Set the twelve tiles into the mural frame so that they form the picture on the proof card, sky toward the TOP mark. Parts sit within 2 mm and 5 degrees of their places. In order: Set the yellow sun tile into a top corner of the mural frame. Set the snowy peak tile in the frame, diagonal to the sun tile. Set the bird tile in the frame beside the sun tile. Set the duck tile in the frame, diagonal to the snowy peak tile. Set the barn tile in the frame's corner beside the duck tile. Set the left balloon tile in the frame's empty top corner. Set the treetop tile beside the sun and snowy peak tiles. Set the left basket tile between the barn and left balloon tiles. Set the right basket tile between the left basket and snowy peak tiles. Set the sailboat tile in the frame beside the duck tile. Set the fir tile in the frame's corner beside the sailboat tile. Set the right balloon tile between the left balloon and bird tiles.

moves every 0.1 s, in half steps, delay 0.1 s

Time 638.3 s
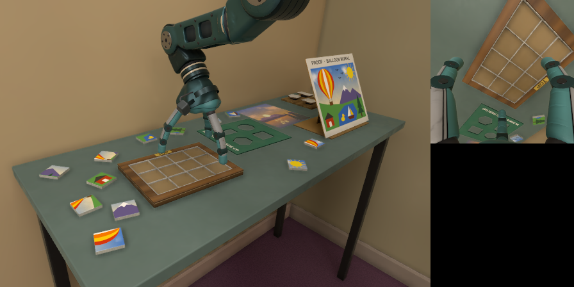C525 R494576410500600500431500572148t500416653i573542653m427542653e524493379

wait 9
R502500501500498500500
R508502513502490501500t500506500i495497500m505497500
R515506525505478503500t500512500i490494500m510494500
R522506535507468505500t500511500i490494500m510494500
R529506539505464503500t500509500i491495500m509495500
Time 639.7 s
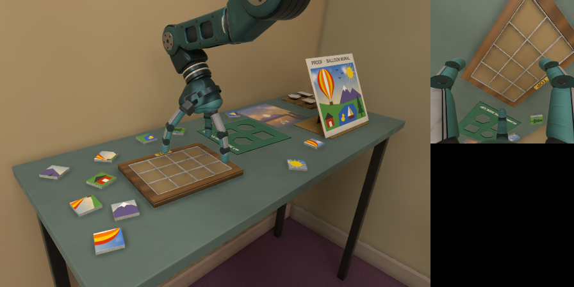C525 R497577414498600502422497562131t500426653i564537653m436537653e526495378

R529502542505462503500t500506500i491495500m509495500
R532500542506460502500t500505500i491495500m509495500
R534500535504460501500t500505500i491495500m509495500
R536500532504460501500t500507500i491495500m509495500
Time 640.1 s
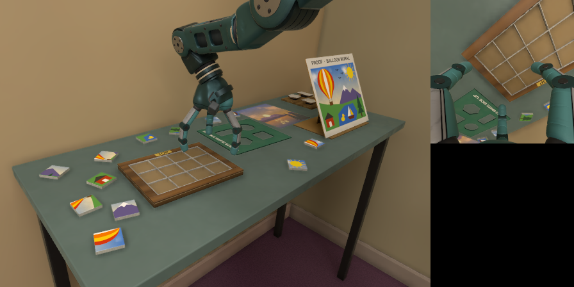C525 R504577422495600504408494538110t500434653i554531653m447531653e531499378

R539500524504460501500t500508500i491495500m509495500
R544500518504460501500t500508500i490494500m510494500
R548500511504460501500t500508500i490494500m510494500
R552498506504460501500t500508500i490494495m510494495
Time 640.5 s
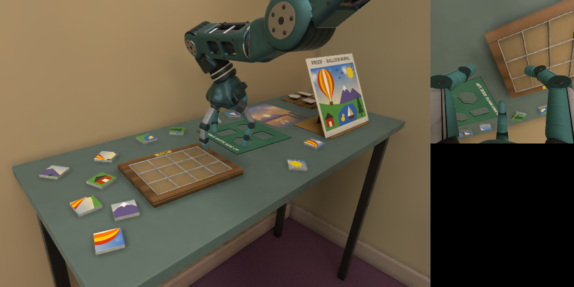C525 R511577427493600505401492514090t500442653i544525653m456525653e538508374

R552498502503462502500t500508500i490494490m510494490
R553498500505462503500t500508500i496498495m504498495
R554500499505460503500t500511494i496498494m503498494
R556502500506460502500t500512490
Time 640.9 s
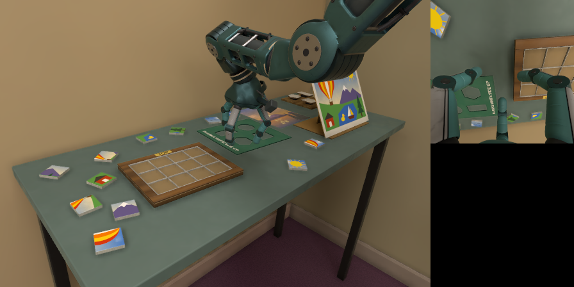C525 R523576427489599506402490482066t500454652i533519645m466519645e549517365

R556502500503460502500t500506498i495497496m506497496
R556500497503460502500t500511500i487492493m514492493
R556494497505460503500t500502497i501500500m500500499
R557492495507460505500t500505496i497498499m503498499
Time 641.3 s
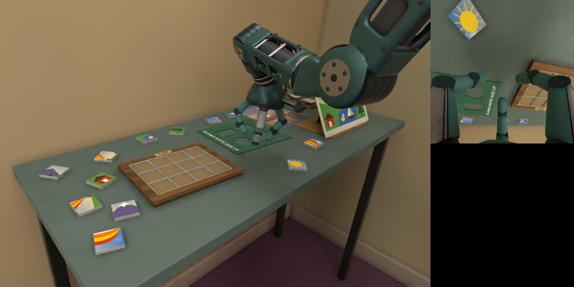C525 R533576427486599505410489458045t500465648i525514640m475514640e558523358

R556494492505462503500t500497497i506504501m494504501
R557502491505462503500t500498498i505503501m495503502
R557518491505460503500
R556534490504460501500t500499498
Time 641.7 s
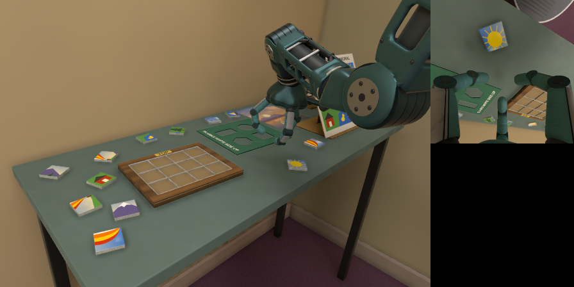C525 R545576425482598504426489434054t500464643i530517641m470517641e566527349

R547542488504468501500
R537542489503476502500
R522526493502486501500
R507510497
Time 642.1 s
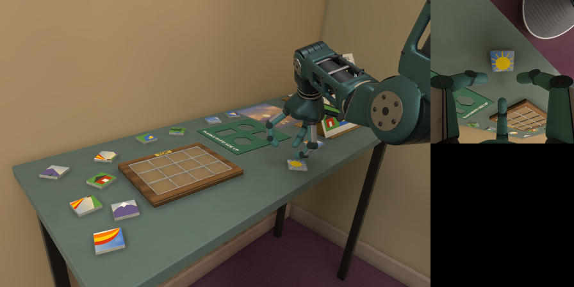C525 R554584423480598502442490419057t500464642i532518642m469518642e570529343

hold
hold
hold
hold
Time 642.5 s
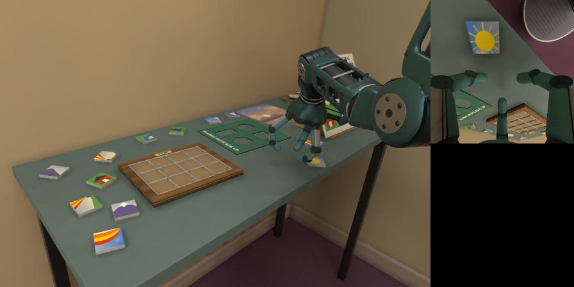C525 R554584423480598502443490419057t500464642i532518642m469518642e570529343

R519492508
R536486515
R553488522
R560496522500498500500
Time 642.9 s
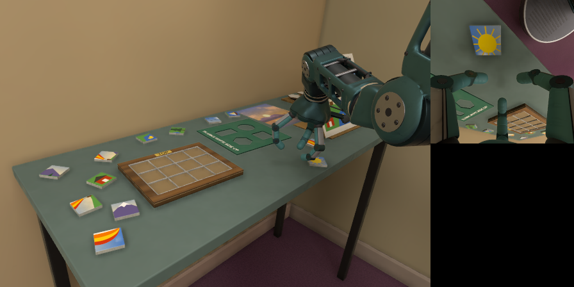C525 R559583425480598502442490419057t500464642i532518642m468518642e571529345

R557506520
R543510515
R524508507
hold
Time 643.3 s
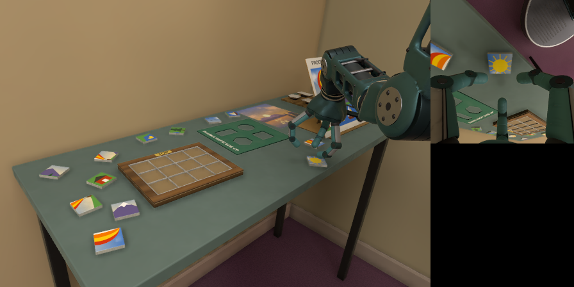C525 R569584429480598502443490418057t500464642i532518642m468518642e573528347

hold
hold
hold
R499516502
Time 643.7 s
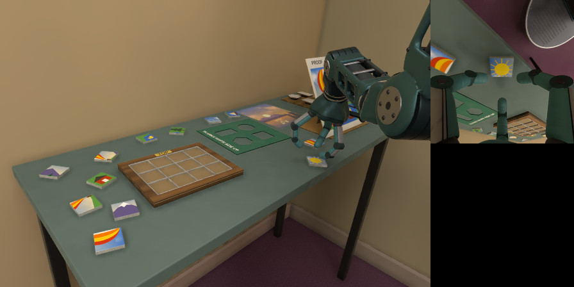C525 R570584428480598502443490418057t500464642i532518642m468518642e573528347

R501530503
R502532501
R500522500
R500516500
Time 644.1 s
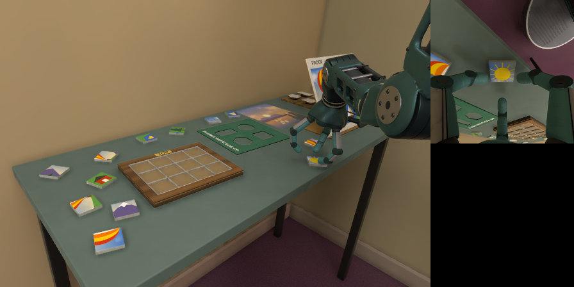C525 R570589429480598502443490418057t500464642i532518642m468518642e573528347

R500512500
hold
hold
hold
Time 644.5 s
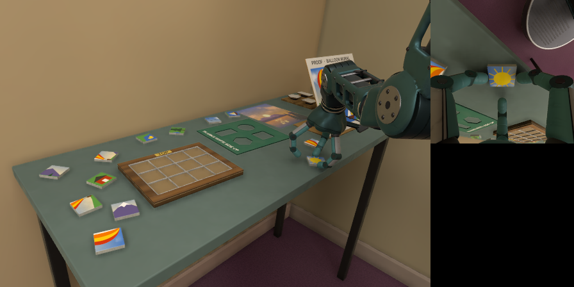C525 R570591429480598502443490418057t500464642i532518642m468518642e573528348

Rt500506495i495497495m504498494
R500502500
Rm504498495
Rt500501500i499500500m500500501
Rt500500502i496497499m503498500
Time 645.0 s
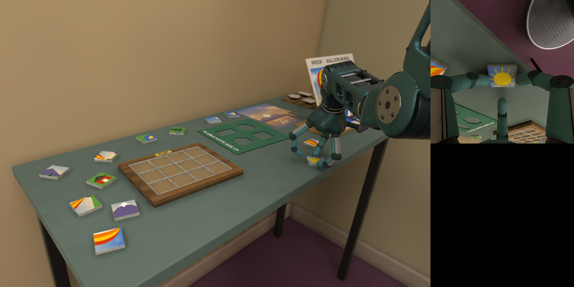C525 R570591429480598502443490418049t500467638i529517638m473516637e573528348

Rt500504501i492495497m507496498
R500494500t500507498i489494495m510495495
R500486500
R500478500t500511492i488493493m506497496
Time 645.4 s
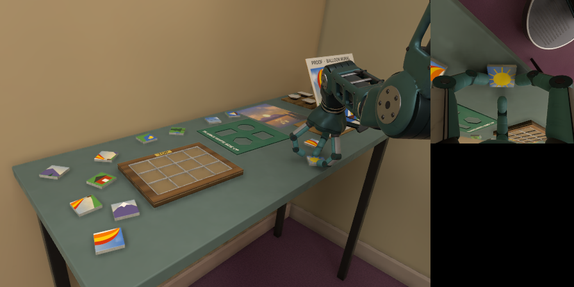C525 R570591429480598502443490418044t500466641i528516638m480512634e573528347

R496472499
R474464502500494500500
R448456505500486500500t500510494
R419454508499478502500
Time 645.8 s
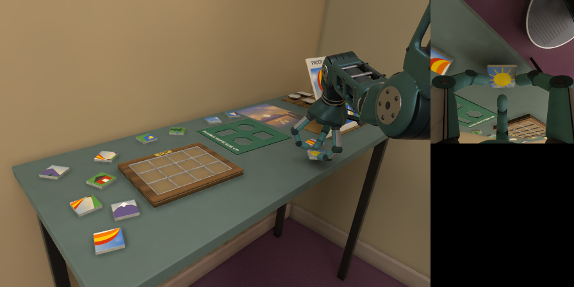C525 R567584429480598502445490417041t500466639i529517638m484509632e572528348

R401458507499474502500
R390472505497472501500m499500501
R388484503499470502500
R385494501499470502500
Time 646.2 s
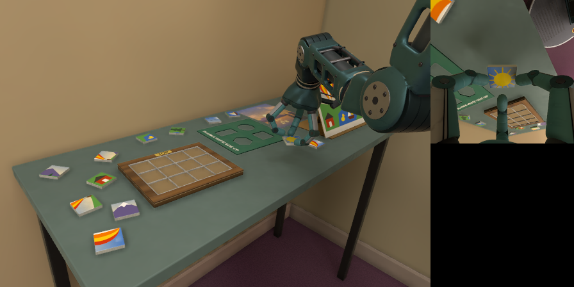C525 R543577430480598496464489407042t500466638i529517638m483510632e566526353

R385498501500470500500
R385500501500470500500
R386500499499470502500
R385500498499470502500
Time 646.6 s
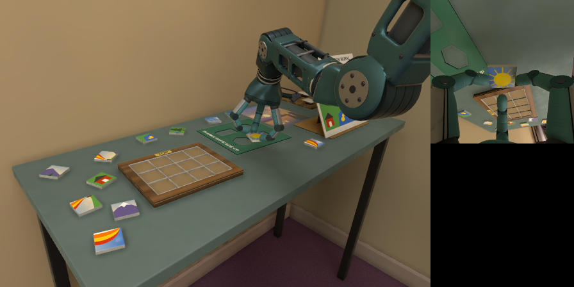C525 R520577430482598492485489402042t500466638i529517638m483510632e557523359

R387502498502472501500
R387512495502472501500
R392520491502472501500
R410526489502476501500
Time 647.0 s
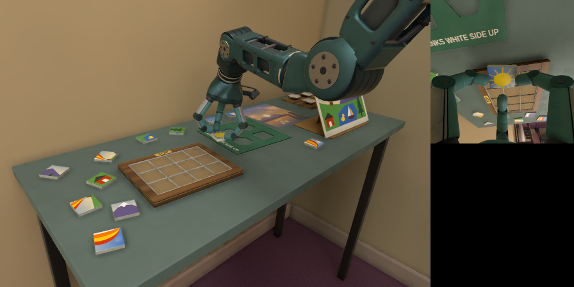C525 R499578429484598489503489401042t500466638i529517638m483510632e546516365

R432526490502482501500
R463516494502490501500
hold
hold
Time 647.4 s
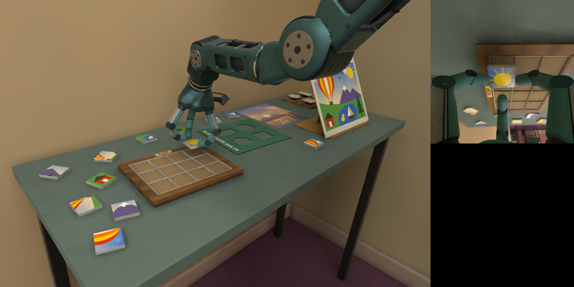C525 R487583428485598488514490402042t500466638i529517638m483510632e540513367

R503500499
hold
hold
R503514502497500498500
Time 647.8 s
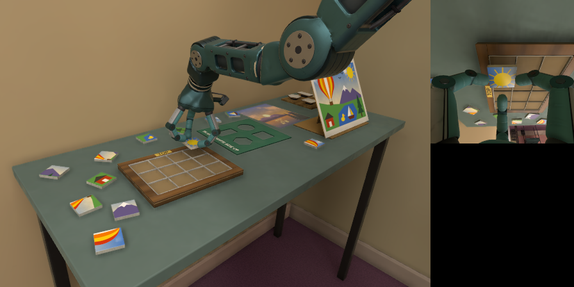C525 R487583428484598488514490402042t500466638i529517638m483510632e540513367

R506526502495500497500
R506526502i488492493
R503518499i488492493
R502510501i488492493
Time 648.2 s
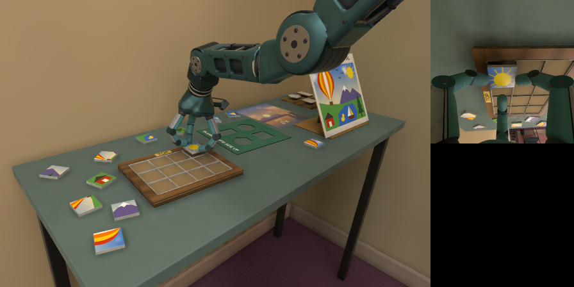C525 R488587428486598486514488402042t500466638i529517638m483510632e539511369

R500508500i488491493
Ri488491493
Ri488491493
Ri488491493
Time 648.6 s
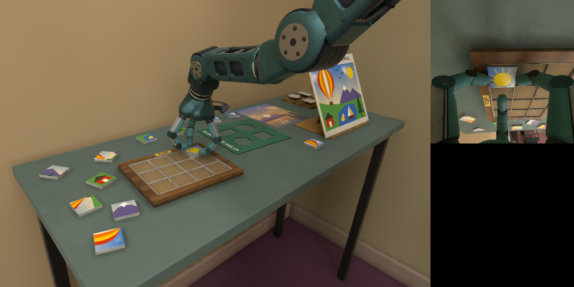C525 R488588428486598486514488402042t500466638i529517638m483510632e539511370

Ri488491493
Rt500508496i491493495
R500496500t500503499i497498499
R500490500t500499501i500500501
R500484500t500498502i501501502m499501500
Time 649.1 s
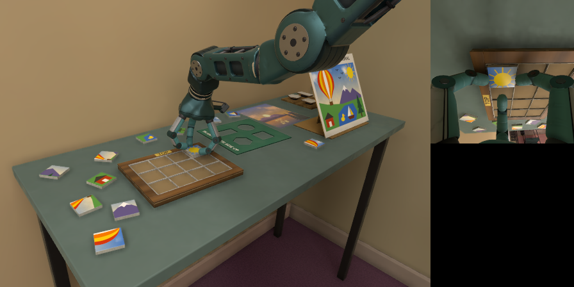C525 R488587428486598486514488402042t500466639i529517639m483510632e539511369

R498478496498502499500t500498502i502501503m498501500
R483470479t500496506i504502506m492505503
R465462459499504497500t500499502i502501503m488507508
R452462436501506498500i499500500m489507509
